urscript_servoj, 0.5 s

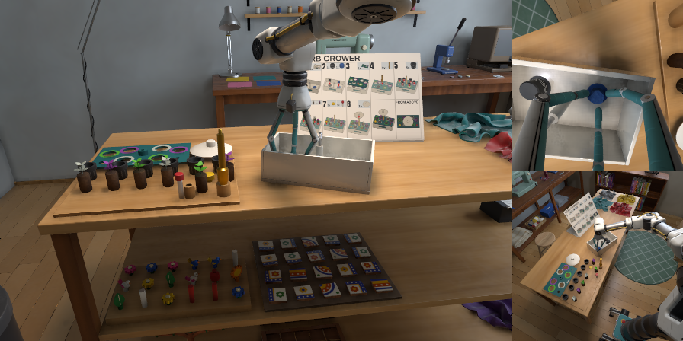R joints 54 59 -73 80 74 -72 -21, 560 -489 39, 0 0 -100, 73 68 0, 37, tips 0 -25 198, 21 12 199, -20 14 198. Torso joints 506. Base. Camera -301 -303 408, 91 -9 -41, -11 -99 -2
servoj([0.9355, 1.0237, -1.2774, 1.4007, 1.2862, -1.2625, -0.3751])
rq_move(201)
set_thumb([0.000, -0.025, 0.198])
set_index([0.021, 0.012, 0.199])
set_middle([-0.020, 0.014, 0.198])
set_torso([0.506])
set_base([0.000, 0.000, 0.0000])

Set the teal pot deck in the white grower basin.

servoj([1.0328, 0.9998, -1.2084, 1.5471, 1.2832, -1.4606, 0.0515])
rq_move(192)
set_thumb([0.000, -0.028, 0.199])
set_index([0.023, 0.014, 0.200])
set_middle([-0.024, 0.014, 0.199])
